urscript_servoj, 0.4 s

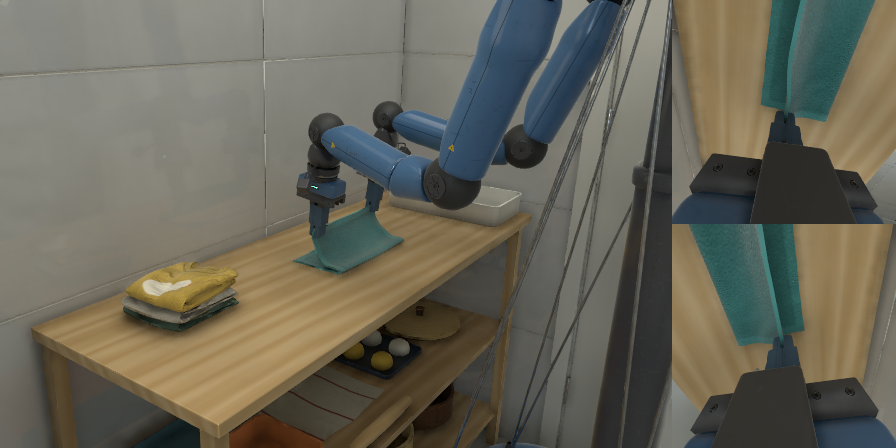R joints -12 15 88 1 -96 -79, 546 -111 84, 12 5 -99, 99 2 13, 3. L joints -11 13 91 1 -97 -78, 536 125 85, 13 -5 -99, -99 -2 -13, 3. Torso joints 724. Base. Camera -256 1173 526, 55 -78 -31, -81 -58 2
servoj([-0.2099, 0.2640, 1.5443, 0.0245, -1.6754, -1.3792]) # right
rq_move(247) # right
servoj([-0.1837, 0.2267, 1.5968, 0.0254, -1.6862, -1.3671]) # left
rq_move(247) # left
set_torso([0.724])
set_base([0.000, 0.000, 0.0000])

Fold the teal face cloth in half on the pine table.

servoj([-0.1897, 0.4216, 1.2238, 0.0467, -1.6310, -1.3985]) # right
rq_move(255) # right
servoj([-0.1587, 0.3875, 1.2738, 0.0542, -1.6520, -1.3888]) # left
rq_move(254) # left
set_base([0.000, 0.000, -0.0003])
